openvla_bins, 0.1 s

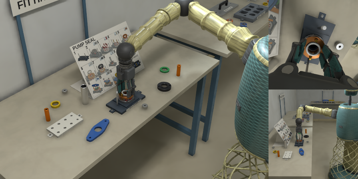R -43 6 1772, 0 81 58, 77 37 -52, 54. Base. Camera 1112, 0 -81 -58

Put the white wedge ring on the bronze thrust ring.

128 128 128 128 128 128 133 128 128 128
